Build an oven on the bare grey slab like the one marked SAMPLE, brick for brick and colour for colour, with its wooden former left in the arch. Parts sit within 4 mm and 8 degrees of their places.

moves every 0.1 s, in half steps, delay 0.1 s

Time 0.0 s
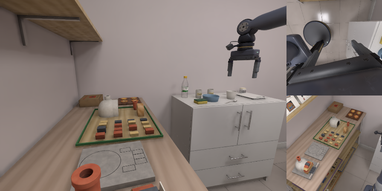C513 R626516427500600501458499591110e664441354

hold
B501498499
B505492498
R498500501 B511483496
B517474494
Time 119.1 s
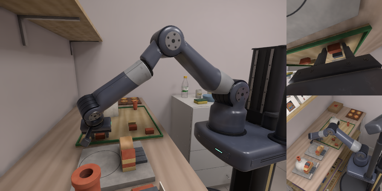C513 R449578393489578562401499483052e520482376

hold
R500498500500500500484
hold
hold
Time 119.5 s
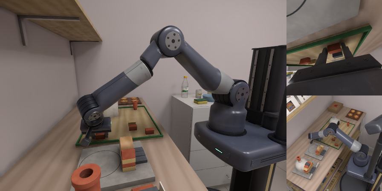C513 R449578393489578562401499483040e520482376

hold
R502500502500500500494
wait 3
R508486498496500499500
R513472493491500498500
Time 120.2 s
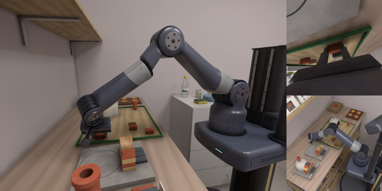C513 R449577393489579561401500483039e521481376

R518470488479500497500
R521476483468500493500
R525478482465498491500
R526480480464498494500
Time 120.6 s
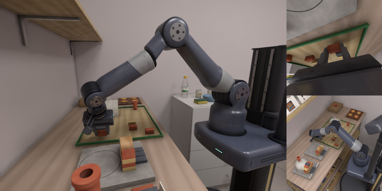C513 R454572389493590543402500482039e526472380

R530482477462500494500
R532484477461500492500
R532484477463498492500
R532484477463498492500
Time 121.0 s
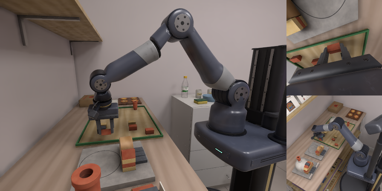C513 R460569384497599517402500481039e532465386

R532484477463498492500
R532484477463498492500
R532486477463498492500
R531484475461500492500
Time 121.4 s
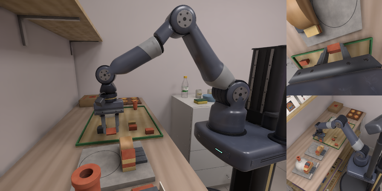C513 R467566378503599489402501479039e535461392

R533484474463500492500
R533484474464498494500
R532484477464498494500
R532486477463498492500
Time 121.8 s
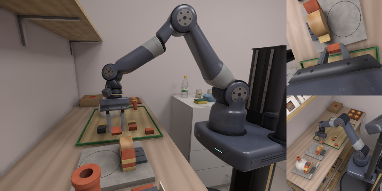C513 R473562373508592462402500478039e537459396

R531488475463498492500
R530490477468500493500
R524494480476500495500
R517500486485500497500
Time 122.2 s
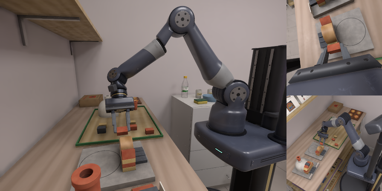C513 R479561367513580442403499477039e537460399

R510502492
hold
hold
hold
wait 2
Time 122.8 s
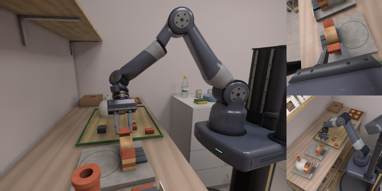C513 R480561366513578439403499477039e536460399

hold
R502506500500498500500
R502514498
R502516498
R503512497
R503508495
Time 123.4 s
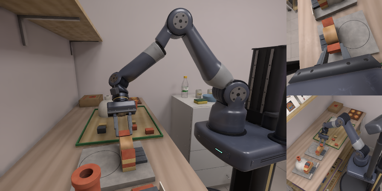C513 R480564366514578440403499477039e535461399

R502506498
hold
hold
hold
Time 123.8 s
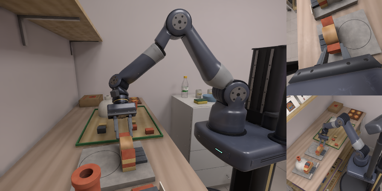C513 R481565365514578440403499477039e534462399

R502498500
hold
hold
hold
R502498502500500500513
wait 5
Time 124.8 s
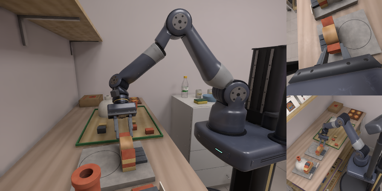C513 R481565365514578440403499477048e534462399

hold
hold
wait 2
R500482510
R499466525502500502500
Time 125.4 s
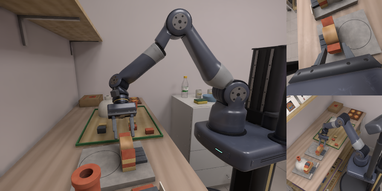C513 R481564366514578440403500477052e535461399

R498460556507502503500
R500466584509502502500
R502486602509502502500
R503506608511504502500
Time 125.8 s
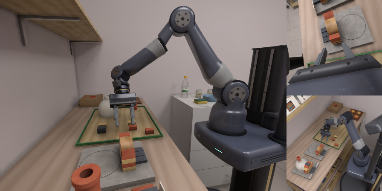C513 R480557382512582444402499478052e539458405

R505520605511504502500
R505528605511504502500
R505532607513504501500
R504530603513504501500
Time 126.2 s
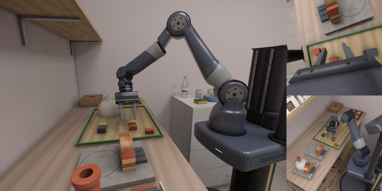C513 R481563406509586451402500481052e539460415

R506530599511502502500
R505526589509502502500
R505520569507502503500
R504514544506502501500
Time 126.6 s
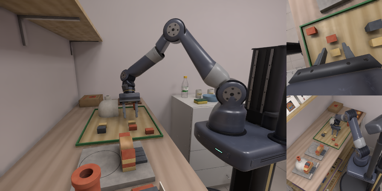C513 R482569425507589456401499483052e538464423

R502506520
hold
R500498500
hold
hold
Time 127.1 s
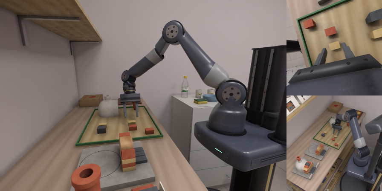C513 R482570428507590457401500484052e537464424

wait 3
R502512498
R503526495500498502500
R505534493
R505534495
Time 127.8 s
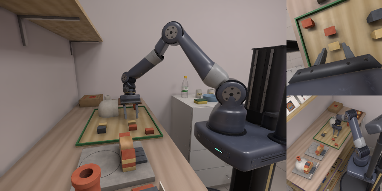C513 R482574427507590457401499483052e536466425

R503528497
R502518498
hold
hold
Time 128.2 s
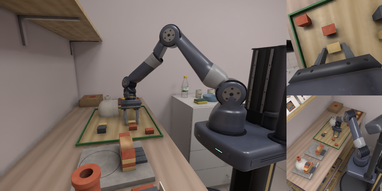C513 R483579427507590457401499483052e534468425

hold
R502498500500500500484
hold
hold
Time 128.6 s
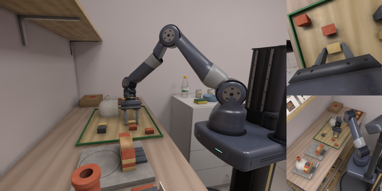C513 R483579427507590457401499483041e534468425

R500500500500500500494
hold
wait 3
R502480498502500500500
R502460489504500501500
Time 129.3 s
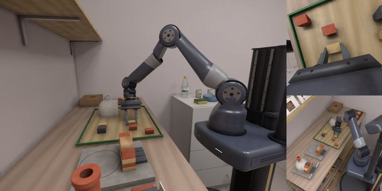C513 R483579427507590458401499483039e535467425

R503442467515498503500
R504434444524498505500
R506442425526498507500
R507454412528498506500
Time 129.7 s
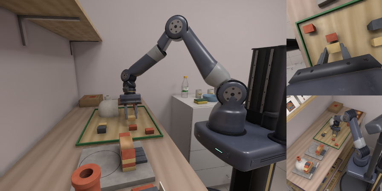C513 R483566418505595470402499482039e544456412

R508466406528498506500
R505472403526498507500
R506476405526498505500
R507478404526498505500
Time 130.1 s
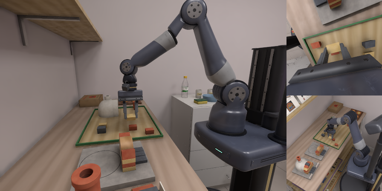C513 R484559397500600490402498480039e552450398

R505478403528498506500
R505476403528498506500
R506478405526498507500
R506478405526498507500
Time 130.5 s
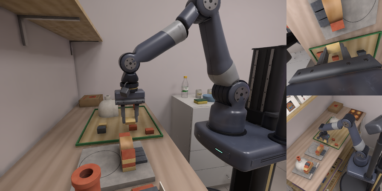C513 R485554375496599512402499478039e555449385

R505480403528498506500
R506484405528498506500
R505500411526498505500
R503514420522498505500
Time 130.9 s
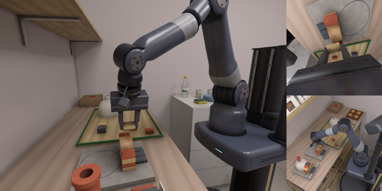C513 R486551354491594532403499477039e553454370

R502524452515500505500
R500528484509500502500
R500518500
hold
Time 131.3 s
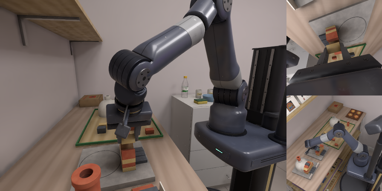C513 R486556344489590542403499476039e549459363

R501498504
hold
hold
hold
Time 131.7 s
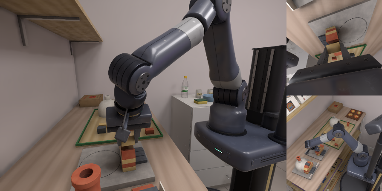C513 R486556344489590542403499476039e549459363

hold
R501498504
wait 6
R500506502
R498514502500502500500
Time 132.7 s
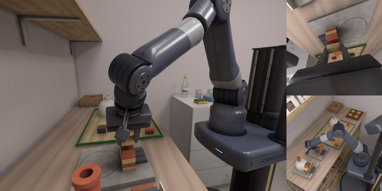C513 R486557345489590542403499476039e549459363

R499516504
R501512506
R501508506
R501504504
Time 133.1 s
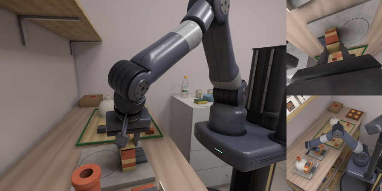C513 R485560345489590542403499477039e548460362

hold
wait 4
R500500502500500500513
hold
hold
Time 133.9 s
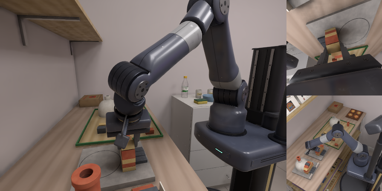C513 R485560345489590542403499477045e548460362

hold
hold
hold
R500480502
R497462507
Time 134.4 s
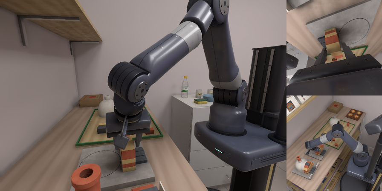C513 R485560345489590542403499477052e548460363

R482452531
R467456556500502500500
R456470577
R452490587500502500500
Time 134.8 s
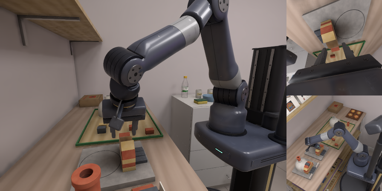C513 R480551353490590542402499478052e548457369

R450506591
R452512588500502500500
R452514588
R454516588500502502500
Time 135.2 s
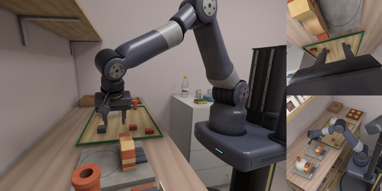C513 R469552373491590542402500479052e542458377

R452516590
R450514589500502500500
R452516588500502500500
R453518586500502502500
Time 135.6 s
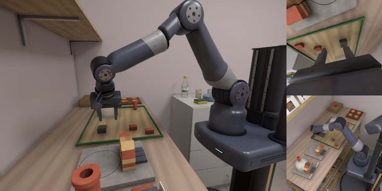C513 R458556393491590542402500481052e534463385

R455522586500502502500
R457528583500502500500
R461538574500502500500
R470544560
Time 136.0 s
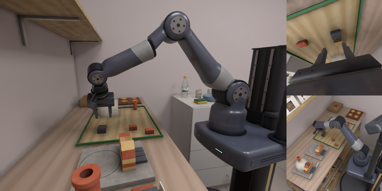C513 R448562411492590542402500483052e526470393

R482540539
R492530520
R500516508
hold
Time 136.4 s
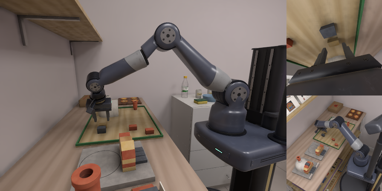C513 R444570419492590542401500483052e522475395

hold
hold
R502498500500502500500
hold
hold
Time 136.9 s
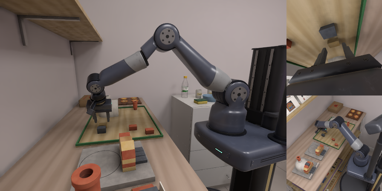C513 R444570419493590543401500483052e522475395

hold
hold
hold
hold
R502498500
hold
hold
R502498500
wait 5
R503510503
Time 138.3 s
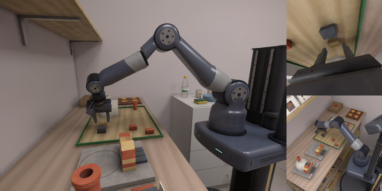C513 R444570418493590543401500484052e522475395

R503522505
R502530508
R501530506
R501524504
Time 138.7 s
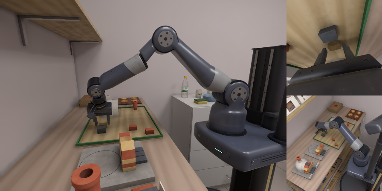C513 R444576420493590543401500484052e520478396

R501516504
hold
hold
hold
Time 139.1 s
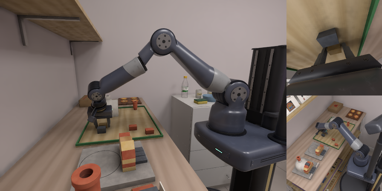C513 R444579420493590543401500484052e519479396

R502498500500500500484
hold
hold
hold
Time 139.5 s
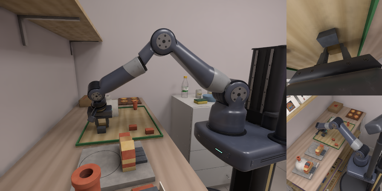C513 R444579420493590543401500484039e519479396

R502498502500500502494
hold
hold
hold
R505480497498498498500
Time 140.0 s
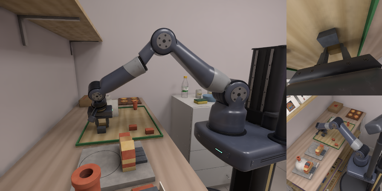C513 R444578420492590543401499484039e519479396

R510458488491498498500
R522444469481500496500
R534440449470498492500
R546446432463498492500
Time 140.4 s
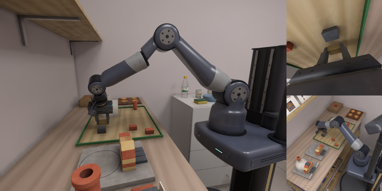C513 R448570415494594533402500483039e525471396

R553458423461498492500
R556468418463498492500
R559472413461498492500
R561478413461496492500
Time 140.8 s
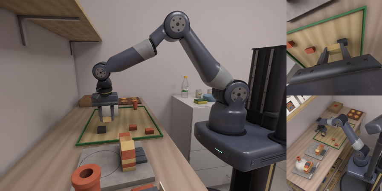C513 R459561398499600507402500481039e534461396

R561480413461496492500
R561480413461498492500
R559480413461498492500
R556484418463498492500
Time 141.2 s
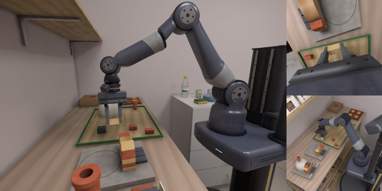C513 R471557379504598478402499478039e542456395

R551488425468498493500
R540496442476498493500
R527504463487498497500
R515506482493500497500
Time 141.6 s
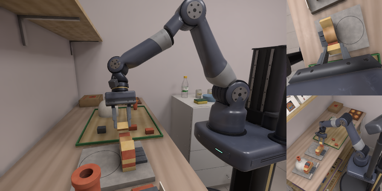C513 R480555365509591459403499477039e544454393

R505500495
hold
hold
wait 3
R502508500
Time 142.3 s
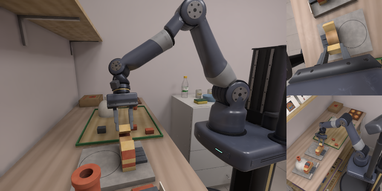C513 R481556363510590458403499477039e544454393

R502514500498498500500
R500516500
R500514498
R502510498
